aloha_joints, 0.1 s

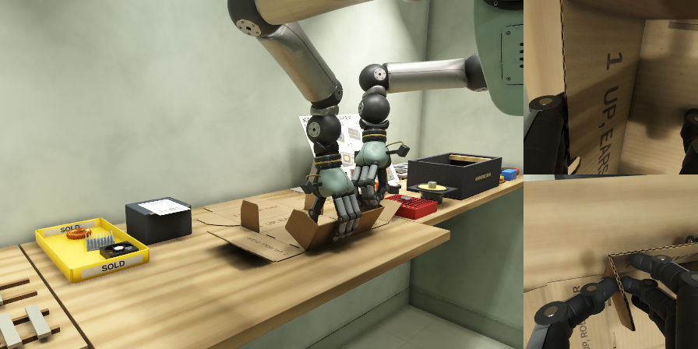R joints 70 38 -82 99 -84 1 59, 448 -133 75, -22 21 -95, 2 98 21, 2, tips 0 -3 142, 23 28 146, 0 16 144, -23 28 146. L joints 90 7 -119 90 -62 12 -6, 438 15 29, -21 -1 -98, 98 3 -21, 74, tips 0 84 140, 23 -7 143, 0 -7 144, -23 -6 144. Torso joints 771. Base. Camera -105 673 321, 76 -62 -19, -63 -78 0
[1.576, 0.131, -2.083, 1.564, -1.080, 0.214, -0.113, 0.59, 0.000, 0.084, 0.140, 0.023, -0.007, 0.143, 0.000, -0.007, 0.144, -0.023, -0.006, 0.144, 1.224, 0.663, -1.430, 1.730, -1.465, 0.014, 1.031, 0.01, 0.000, -0.003, 0.142, 0.023, 0.028, 0.146, 0.000, 0.016, 0.144, -0.023, 0.028, 0.146, 0.771, 0.000, 0.000, 0.000]

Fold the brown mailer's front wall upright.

[1.554, 0.106, -2.099, 1.480, -1.092, 0.305, -0.173, 0.45, 0.000, 0.065, 0.149, 0.023, -0.002, 0.142, 0.000, -0.003, 0.142, -0.023, -0.002, 0.142, 1.307, 0.678, -1.489, 1.752, -1.453, 0.078, 1.047, 0.04, 0.000, -0.006, 0.142, 0.023, 0.033, 0.146, 0.000, 0.019, 0.144, -0.023, 0.032, 0.146, 0.770, 0.000, 0.000, 0.000]
